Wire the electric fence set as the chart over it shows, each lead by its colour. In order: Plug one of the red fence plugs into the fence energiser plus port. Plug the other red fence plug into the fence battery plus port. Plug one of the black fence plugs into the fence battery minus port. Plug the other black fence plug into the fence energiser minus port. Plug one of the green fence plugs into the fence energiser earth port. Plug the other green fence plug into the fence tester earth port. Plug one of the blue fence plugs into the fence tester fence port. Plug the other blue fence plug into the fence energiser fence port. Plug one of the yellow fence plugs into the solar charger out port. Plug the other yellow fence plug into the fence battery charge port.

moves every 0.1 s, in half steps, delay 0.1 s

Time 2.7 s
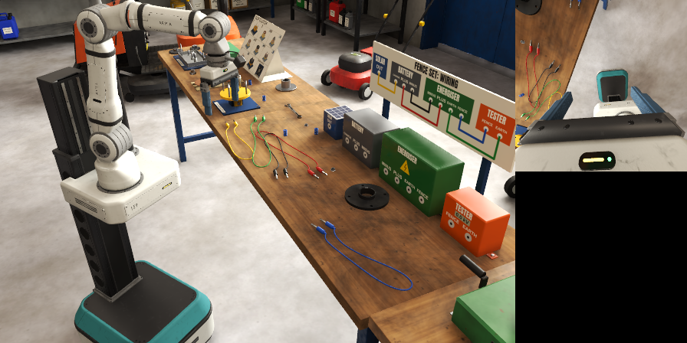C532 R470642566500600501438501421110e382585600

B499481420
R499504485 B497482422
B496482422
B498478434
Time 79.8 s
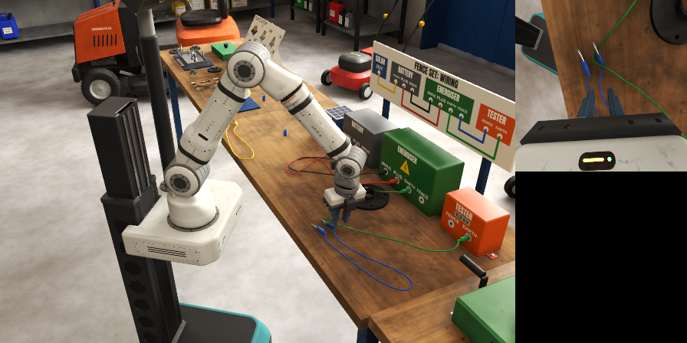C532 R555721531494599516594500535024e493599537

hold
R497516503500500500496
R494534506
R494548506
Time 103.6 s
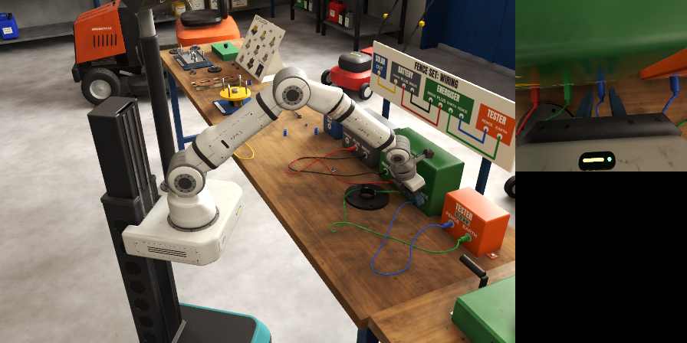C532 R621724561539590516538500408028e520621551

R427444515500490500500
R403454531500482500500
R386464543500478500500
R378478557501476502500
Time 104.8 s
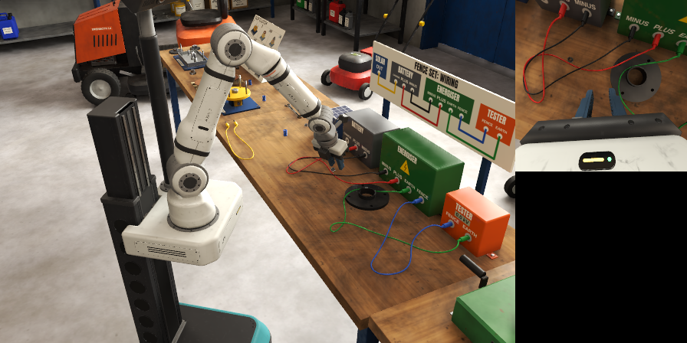C532 R560711599529591531574499433028e481593560

R414502608501474502500
R415504610503474501500
R413504610502474499500
R415504610500474500500
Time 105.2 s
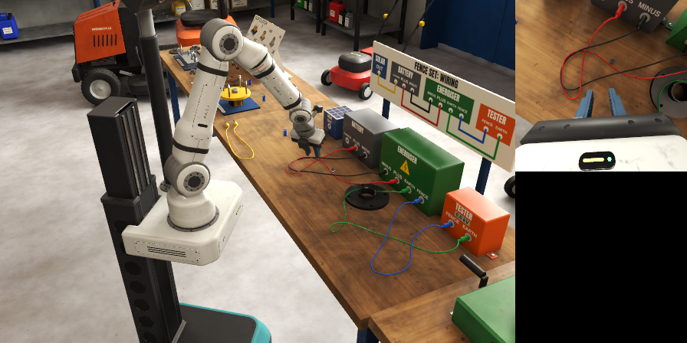C532 R542712621522590536585500447028e475591567

R413504610501474502500
R415504610501474502500
R415504610503474501500
R416502611502476499500
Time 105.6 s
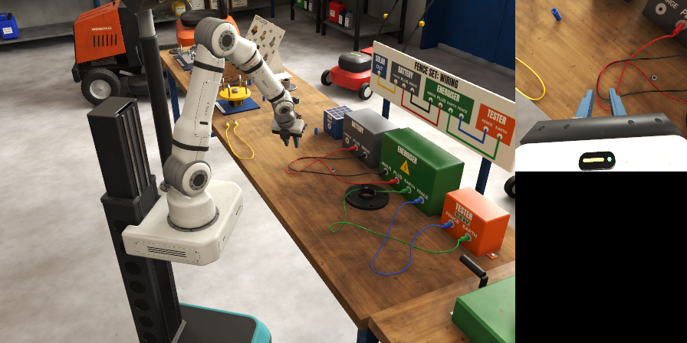C532 R524713643516591539593500464028e470592575

R414504612500476500500
R414502612501474502500
R413504610501474502500
R415504610503474501500
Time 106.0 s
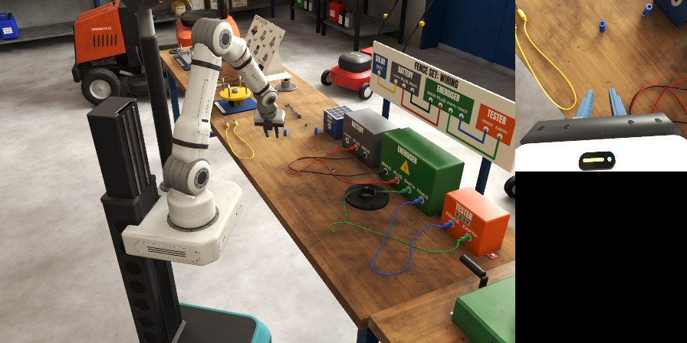C532 R506714665508591541598500480028e466594585

R413504610503474501500
R413504610501474502500
R414504612500476500500
R414504612500476500500
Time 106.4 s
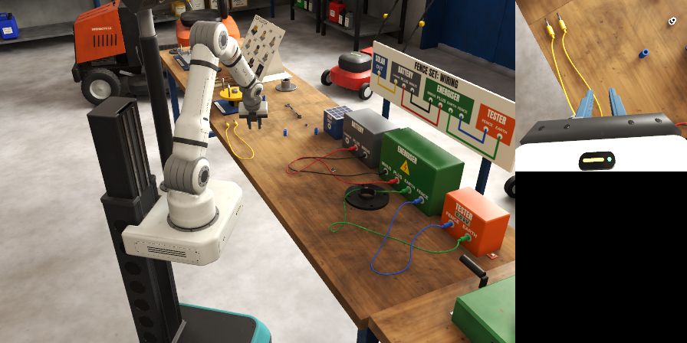C532 R488715687501591542600500498028e462599597

R415504610503476501500
R419506604503476501500
R426510597501478502500
R435514588500480500500
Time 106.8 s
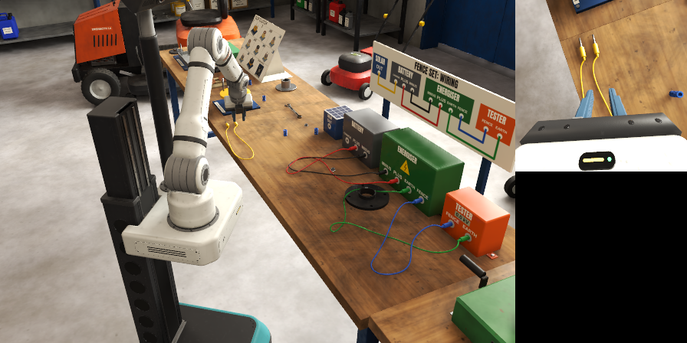C532 R471716709494591542599500515028e458606610

R447520573502484499500
R463526557503488501500
R474530543501492502500
R486528528
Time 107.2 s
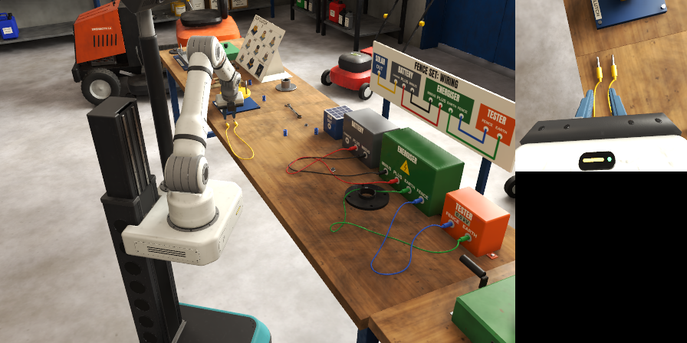C532 R461720722489591541597500525028e454615621

R493520517502498499500
R498510507
R501504502
hold
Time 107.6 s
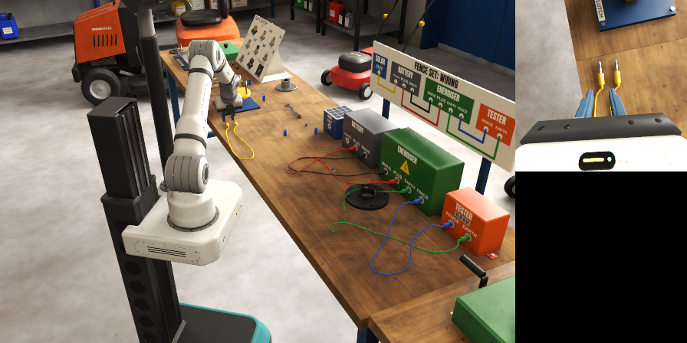C532 R460724726489591541596500527028e454620625

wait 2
R499512511
R496526520500498500500
R493536528
R493536528
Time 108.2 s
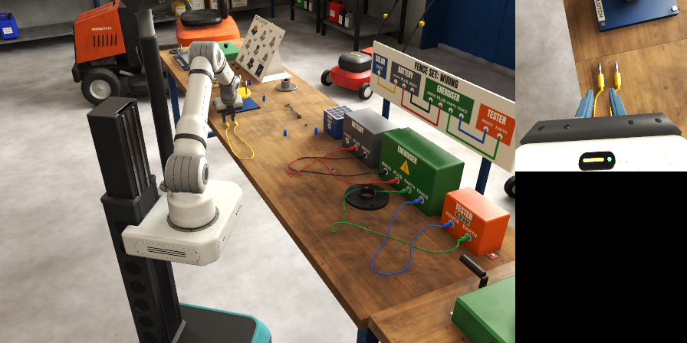C532 R459727728489591541596500527028e454622627

R495532523
R498530518500498500500
R498524511
R498518505
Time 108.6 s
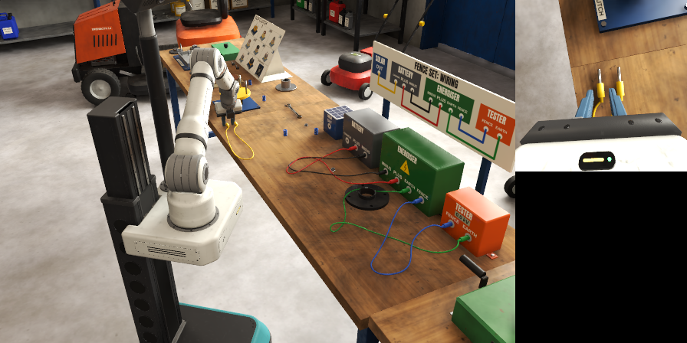C532 R458734733488591541596500528028e454629632

hold
R500502500
hold
R500500500500500500472
hold
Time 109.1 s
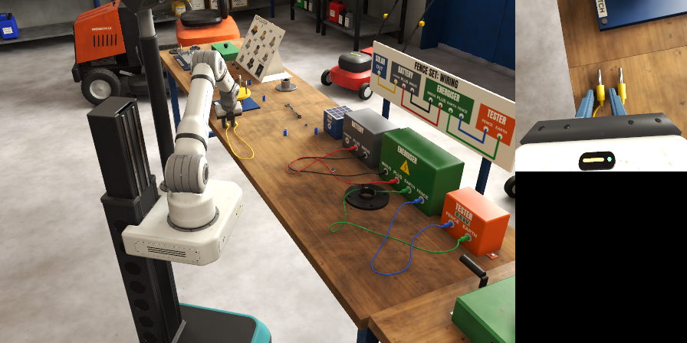C532 R458736733488591541596500528028e454631633

hold
hold
hold
hold
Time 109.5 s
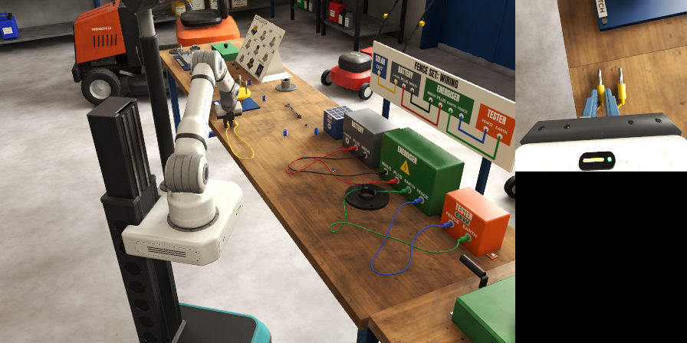C532 R458736733488591541596500528013e454631633

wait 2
R500480500500504500500
R502458499500508500500
R514434493498518501500
R532428483496528499500
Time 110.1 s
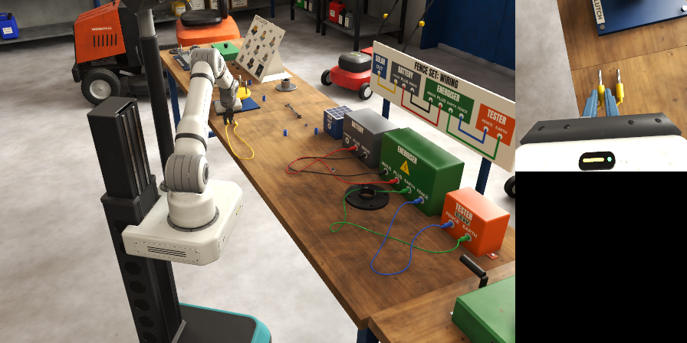C532 R458730733490591541597500525012e453629632

R565434467494538500500
R592448454494544500500
R610468443492548501500
R613482440492550501500
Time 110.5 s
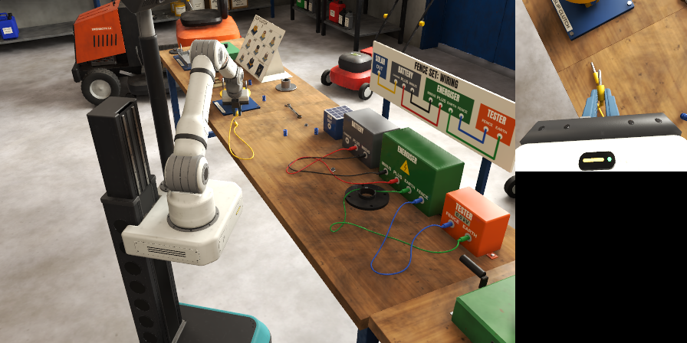C532 R473718726500592539600501497012e456620625

R615490440492552501500
R617492441492550501500
R617492441492550501500
R615494440492550503500
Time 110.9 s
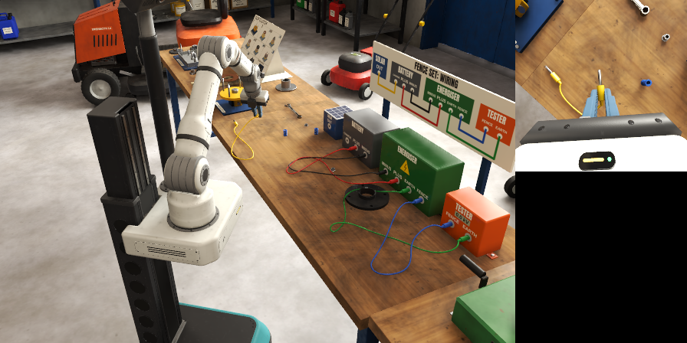C532 R497716713512594531592501462012e463615619

R615494440492550503500
R615494440495550504500
R615496441495550504500
R613498447495548504500
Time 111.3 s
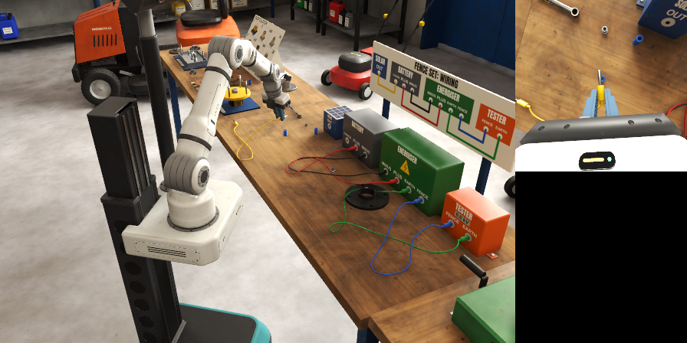C532 R521715701519596522573501431012e472615615

R608506457495544504500
R598514471495540504500
R581528489497534503500
R564536508499528503500
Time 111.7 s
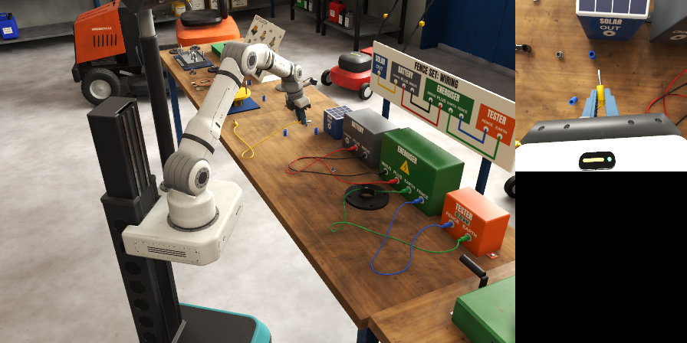C532 R542716693521597512548500413012e483620614

R550534517499518503500
R542524517500510500500
R532514512500504500500
R522506507
